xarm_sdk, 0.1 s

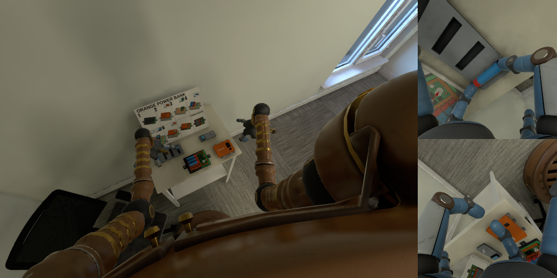R 507 -467 108, 0 0 -100, -9 100 0, 22, tips 0 -20 162, 143 0 160, 0 21 162, -146 0 158. L 642 119 22, 0 0 -100, -100 -9 0, 63, tips 0 39 171, 140 0 163, 0 -44 175, -140 0 162. Base. Camera 98 -26 1086, 45 -18 -87, -37 -93 0
right.set_servo_cartesian([507.2, -467.2, 108.4, 179.9, 0.2, -175.0])
right.set_gripper_position(94)
right.move_thumb(0.0, -20.4, 162.3)
right.move_index(143.5, 0.0, 159.9)
right.move_middle(-0.2, 20.8, 162.5)
right.move_ring(-145.6, -0.2, 157.6)
left.set_servo_cartesian([642.1, 118.9, 22.1, -179.9, -0.1, -84.9])
left.set_gripper_position(274)
left.move_thumb(0.0, 38.9, 171.2)
left.move_index(139.5, 0.0, 162.7)
left.move_middle(0.2, -43.6, 175.4)
left.move_ring(-140.4, 0.1, 162.5)
base.move(0.0, 0.0, 0.0)

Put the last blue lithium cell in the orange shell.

right.set_servo_cartesian([507.0, -467.3, 108.6, 180.0, 0.2, -175.0])
right.move_thumb(0.0, -20.1, 162.5)
right.move_index(145.9, 0.0, 157.6)
right.move_middle(-0.2, 20.2, 162.1)
right.move_ring(-145.4, -0.2, 157.9)
left.set_servo_cartesian([641.3, 118.7, 39.3, -180.0, -0.1, -84.9])
left.set_gripper_position(198)
left.move_thumb(0.0, 35.3, 170.0)
left.move_index(131.5, 0.0, 168.7)
left.move_middle(0.1, -32.4, 171.2)
left.move_ring(-132.4, 0.1, 168.5)
base.move(-0.1, 0.1, 0.0)
